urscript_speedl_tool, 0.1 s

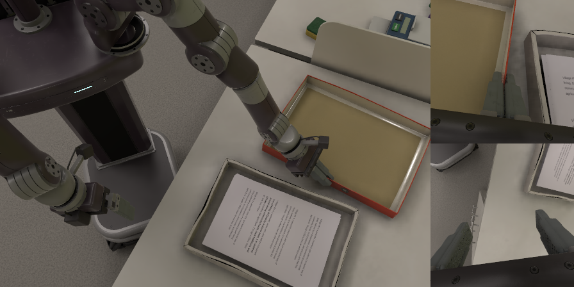R -278 785 241, 24 97 0, 97 -24 -1, 94. L 234 994 391, 65 66 -38, -51 0 -86, 6. Camera 1027, -6 89 45, 100 6 0

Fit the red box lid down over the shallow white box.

speedl(in_tool([0.021, 0.057, 0.036, -0.09, -0.47, -0.49]), a=5) # right
rq_move(0) # right
speedl(in_tool([0.135, 0.011, -0.111, -0.12, 0.01, -0.13]), a=5) # left
rq_move(255) # left
